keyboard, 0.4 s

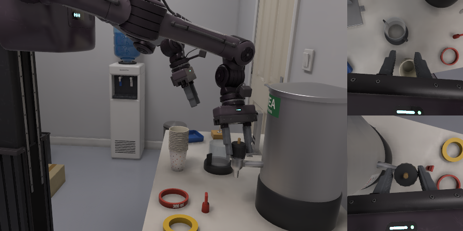R 188 297 755, 12 91 -40, -95 0 -30, 50. L 81 223 1002, 40 91 -13, -31 0 -95, 36. Base. Camera 475, 1 26 96, 100 -3 0

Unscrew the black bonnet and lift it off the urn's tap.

R> d1 w1 e6 x40
